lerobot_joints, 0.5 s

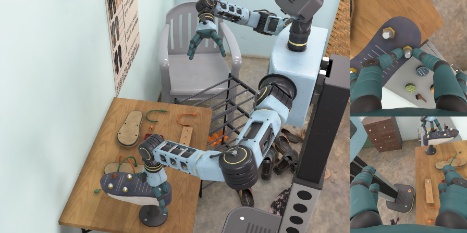R joints 48 51 -35 108 -56 88 -135, 389 -101 418, -30 80 -51, 95 24 -19, 112, tips 19 -66 131, 19 66 131, -19 66 131, -19 -66 131. L joints 33 89 -52 107 -96 72 165, 382 443 184, -1 0 -100, -84 55 0, 13, tips 19 13 133, 19 -17 132, -19 -95 113, -19 92 115. Torso joints 866. Base. Camera -13 1266 1341, 27 -70 -66, -93 -37 0
{"right_j1.pos": 48.2, "right_j2.pos": 50.6, "right_j3.pos": -34.6, "right_j4.pos": 107.9, "right_j5.pos": -55.5, "right_j6.pos": 87.9, "right_j7.pos": -135.2, "right_grip.pos": 100, "right_thumb_x.pos": 18.6, "right_thumb_y.pos": -65.9, "right_thumb_z.pos": 131.2, "right_index_x.pos": 18.6, "right_index_y.pos": 65.7, "right_index_z.pos": 131.2, "right_middle_x.pos": -18.6, "right_middle_y.pos": 65.7, "right_middle_z.pos": 131.2, "right_ring_x.pos": -18.6, "right_ring_y.pos": -65.7, "right_ring_z.pos": 131.2, "left_j1.pos": 32.6, "left_j2.pos": 88.9, "left_j3.pos": -51.5, "left_j4.pos": 107.0, "left_j5.pos": -96.5, "left_j6.pos": 72.5, "left_j7.pos": 165.4, "left_grip.pos": 12, "left_thumb_x.pos": 18.7, "left_thumb_y.pos": 12.8, "left_thumb_z.pos": 133.1, "left_index_x.pos": 18.6, "left_index_y.pos": -16.5, "left_index_z.pos": 132.4, "left_middle_x.pos": -18.6, "left_middle_y.pos": -94.7, "left_middle_z.pos": 112.8, "left_ring_x.pos": -18.6, "left_ring_y.pos": 91.9, "left_ring_z.pos": 115.0, "t1.pos": 865.9, "forward.pos": 0.0, "left.pos": 0.0, "turn_left.pos": 0.0}

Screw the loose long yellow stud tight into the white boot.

{"right_j1.pos": 48.2, "right_j2.pos": 50.6, "right_j3.pos": -34.6, "right_j4.pos": 107.7, "right_j5.pos": -55.5, "right_j6.pos": 88.0, "right_j7.pos": -135.3, "right_grip.pos": 100, "right_thumb_x.pos": 18.6, "right_thumb_y.pos": -65.8, "right_thumb_z.pos": 131.2, "right_index_x.pos": 18.6, "right_index_y.pos": 65.7, "right_index_z.pos": 131.2, "right_middle_x.pos": -18.6, "right_middle_y.pos": 65.7, "right_middle_z.pos": 131.2, "right_ring_x.pos": -18.6, "right_ring_y.pos": -65.7, "right_ring_z.pos": 131.2, "left_j1.pos": 33.1, "left_j2.pos": 85.6, "left_j3.pos": -50.5, "left_j4.pos": 107.2, "left_j5.pos": -99.1, "left_j6.pos": 74.8, "left_j7.pos": 117.9, "left_grip.pos": 0, "left_thumb_x.pos": 18.7, "left_thumb_y.pos": 4.0, "left_thumb_z.pos": 130.3, "left_index_x.pos": 18.6, "left_index_y.pos": -9.4, "left_index_z.pos": 130.5, "left_middle_x.pos": -18.6, "left_middle_y.pos": -95.2, "left_middle_z.pos": 112.3, "left_ring_x.pos": -18.6, "left_ring_y.pos": 91.4, "left_ring_z.pos": 115.4, "t1.pos": 865.7, "forward.pos": 0.0, "left.pos": 0.0, "turn_left.pos": 0.0}
